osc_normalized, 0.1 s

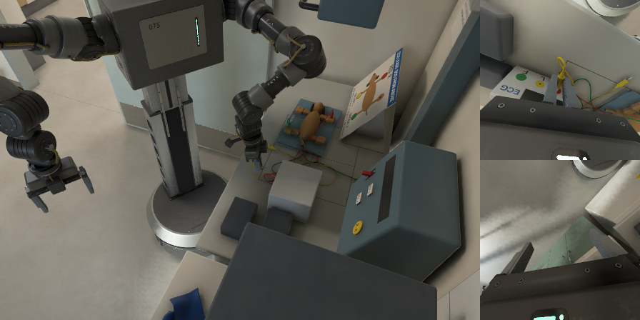R 419 -474 1129, 0 0 -100, 0 100 0, 110. L 452 134 931, 19 13 -97, -74 67 -6, 12. Base. Camera 1100 -346 1873, -56 35 -75, 52 86 1

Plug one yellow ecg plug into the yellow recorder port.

[0.000, 0.000, 0.000, 0.000, 0.000, 0.000, -1.00, 0.035, 0.018, 0.003, 0.038, -0.002, -0.078, 1.00, 0.000, 0.000, 0.000]
